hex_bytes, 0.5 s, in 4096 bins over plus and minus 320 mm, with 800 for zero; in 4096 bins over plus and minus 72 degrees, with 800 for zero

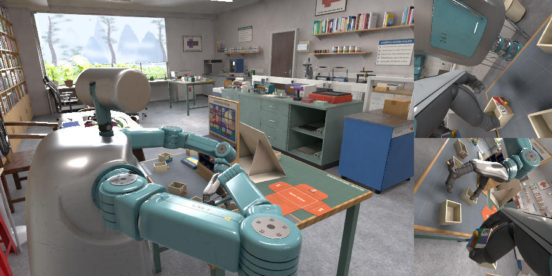R 127 496 705, 34 94 -4, 12 0 99, 48, tips 15 15 124, 21 78 125, 4 78 125. L 30 538 804, 28 91 -32, 75 0 66, 72, tips 15 -3 124, 21 -90 125, 4 -91 125. Base. Camera 628, -1 30 95, 100 3 0

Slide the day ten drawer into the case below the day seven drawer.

800800800800800800A698008008008008008008008008008057F895980C80C80A5BF8017C6800800826800800823800800800800
